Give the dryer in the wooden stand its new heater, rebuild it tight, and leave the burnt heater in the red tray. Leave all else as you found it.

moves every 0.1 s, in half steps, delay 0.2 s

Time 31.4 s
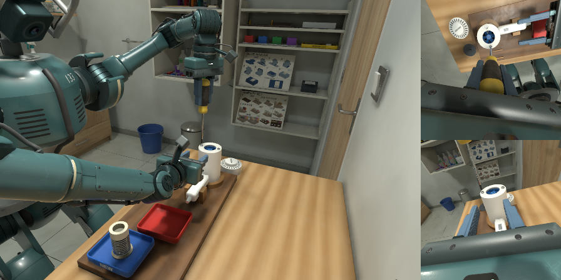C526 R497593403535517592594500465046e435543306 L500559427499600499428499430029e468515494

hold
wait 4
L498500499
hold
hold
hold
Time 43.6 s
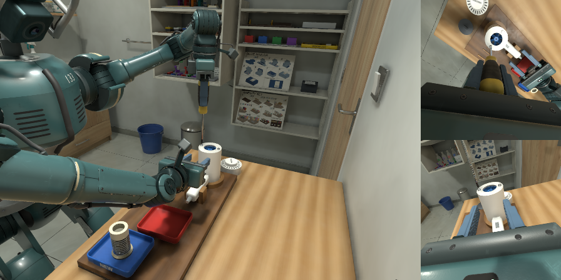C526 R497593403535517592593500464046e435543306 L499559427499600500510500401029e474527494

L499512502500450500500
L500504500500418500500
L501502498502394501500e496488500
L501502498502384501500
L500504500500380500500e493486502
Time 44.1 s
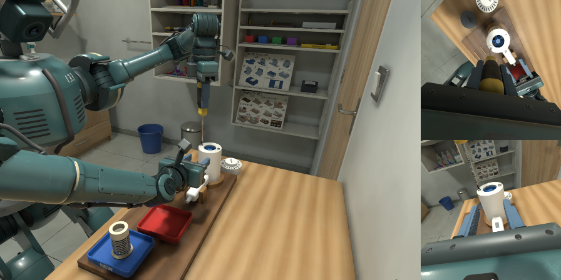C526 R497593403535517592593500464046e435543306 L499561427500600500553500415029e473527494

L500504500500378500500
L500504500499378502500
L503504499501380503500e494486500
L503504499501380503500
L500504500502378501500
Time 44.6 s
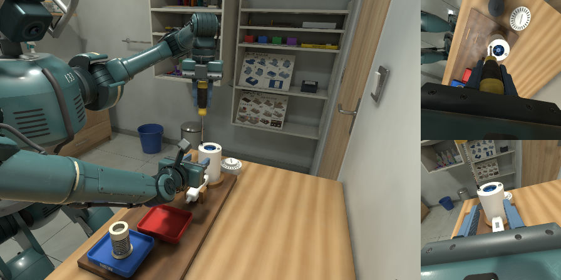C526 R497593403535517592593500464046e435543306 L499561427500600500600500509029e472523494

L500504500500380500500e491486501
L500504500500380500500
L500504500502378501500
L500504500502378501500e492484499
L500504500502380501500
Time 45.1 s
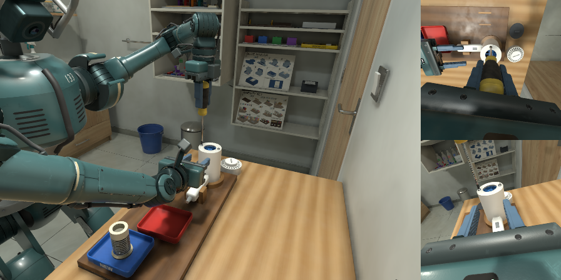C526 R497593403535517592593500464046e435543306 L499561427500600501536499593029e470519494

L499504502500378500500e489482500
L499504502499378502500
L500504500501380503500
L500504500501380503500e489480496
L500504500502378501500
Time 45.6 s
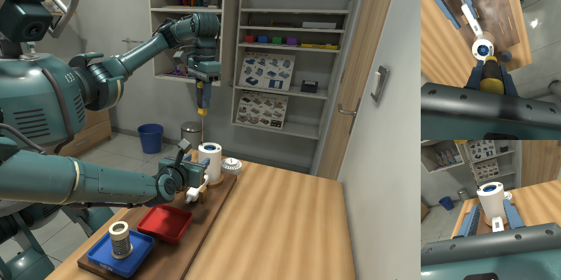C526 R497593403535517592593500464046e435543306 L499561427500600500432500573029e468515494

L497504501502388501500
L500504500501402503500
L500496500499446502500e492486497
L498490499500494500500
L498488499500546500500
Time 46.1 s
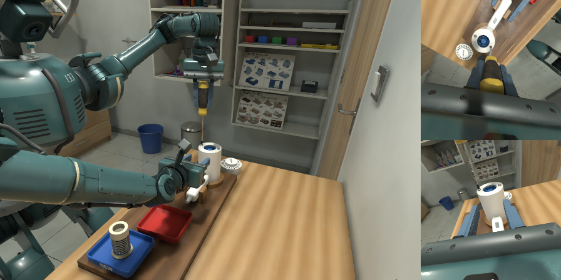C526 R497593403535517592593500464046e435543306 L500561427499600500401499484029e465511493

L500494500500584500500
L502498501498606499500e510516502
L502500501498616499500
L500498500498622499500
L500500500500620500500e510516502
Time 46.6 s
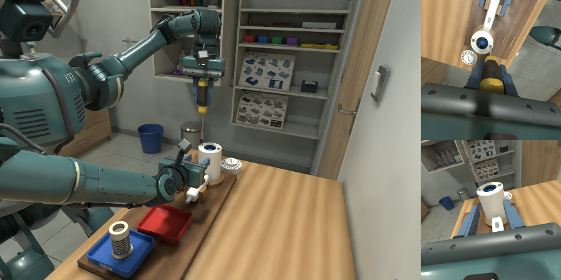C526 R497593403535517592593500464046e435543306 L500559427499600500410499544029e467514494

L500500500500620500500
L501498498498620499500
L501500498498620499500e508514501
L500500500498622499500
L500500500500622500500
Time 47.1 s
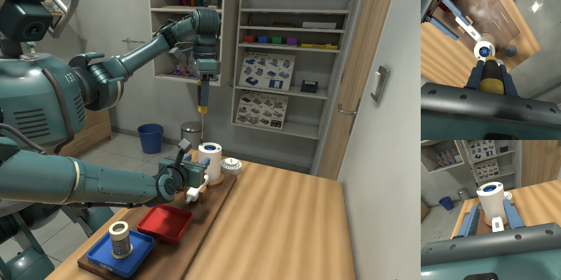C526 R497593403535517592593500464046e435543306 L500559427500600500511500599029e470518494

L500500500500622500500e506512500
L500500500498620499500
L498498499498620499500
L498500499500622500500e507512498
L500500500500622500500
